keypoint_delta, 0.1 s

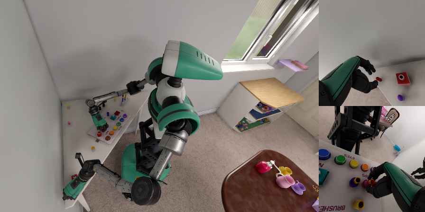R -213 968 637, 1 100 -1, 76 -1 -65, 16, tips 15 30 125, 24 61 126, 6 60 125, -10 41 60, -22 41 54. L -252 965 210, -4 100 -5, 65 6 76, 24, tips 15 -28 124, 24 -67 125, 7 -67 126, -10 -40 66, -22 -39 59. Base. Camera 1019, 16 70 70, 97 -23 0

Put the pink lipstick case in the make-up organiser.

R501505500511500491488501510t500506498i500496499m500498499r500500500l500500500 L500500500503500503497500496t499500500i500500500m500500500r500500500l500500499 B500500500
